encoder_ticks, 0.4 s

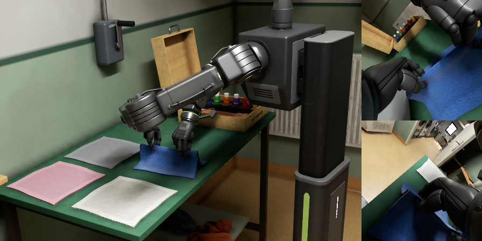R joints 68 4 -102 96 70 -42 -6, 318 181 880, 0 2 -100, -19 98 2, 2, tips 14 35 103, 20 50 105, 5 49 105, -9 36 47, -19 35 43. L joints 52 61 -75 101 99 -49 -54, 453 206 879, 1 -1 -100, -18 98 -1, 3, tips 13 -34 103, 20 -51 105, 5 -49 105, -8 -36 47, -18 -35 43. Torso joints 779. Base. Camera -650 1315 1532, 62 -71 -33, -76 -64 -4
2822,2092,888,3142,2846,1572,1976,2,14,35,103,20,50,105,5,49,105,-9,36,47,-19,35,43,2641,2739,1199,3194,3176,1492,1432,3,13,-34,103,20,-51,105,5,-49,105,-8,-36,47,-18,-35,43,779,0,0,2048

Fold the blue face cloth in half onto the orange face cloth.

2877,2127,933,3207,2896,1525,1985,0,14,43,100,19,45,103,4,43,102,-9,36,48,-19,35,42,2695,2742,1225,3234,3175,1434,1502,0,14,-41,100,19,-46,103,5,-45,103,-8,-36,47,-18,-35,43,779,0,0,2048
